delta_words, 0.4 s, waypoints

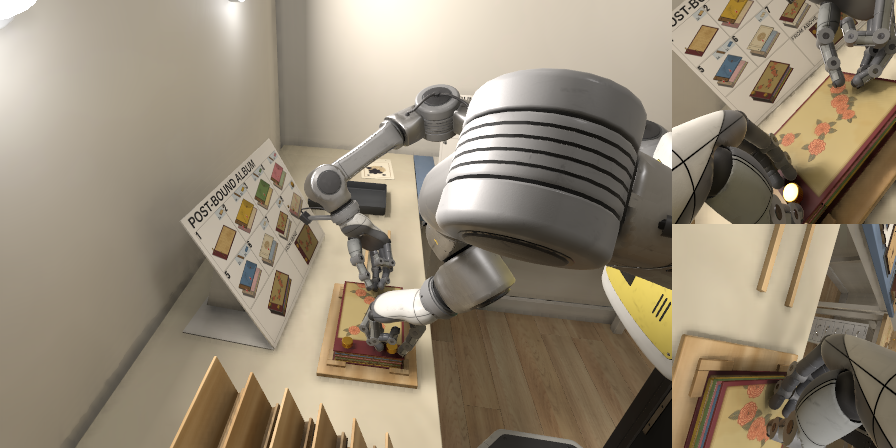R 99 546 667, 17 64 -75, 77 39 50, 8, tips 17 38 135, 26 62 136, 7 63 135, -11 44 71. L 119 550 505, 0 100 0, 91 0 -41, 23, tips 15 -30 134, 25 -70 135, 7 -70 135, -11 -43 66. Base. Camera 1411, 2 52 86, 100 -4 0

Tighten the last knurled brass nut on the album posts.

R right 1 down 4 tipaway 0 open 5t500500500i503511502m500500501r500500501 L down 1 away 1 ccw 43 close 1t500500500i500500500m500500500r500499505 B500500500
